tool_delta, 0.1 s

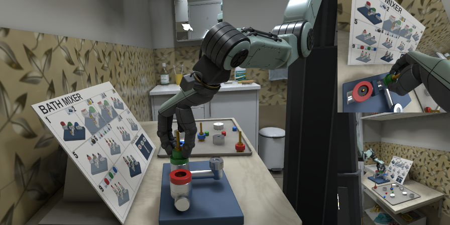R 9 219 536, -1 100 -1, -67 0 74, 24, tips 18 34 148, 30 78 150, 7 77 149, -13 52 67. Base. Camera 337, -2 23 97, 100 7 0

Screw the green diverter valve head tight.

R501501499500499525485t504513497i499493499m501496499r500500500 B500500500
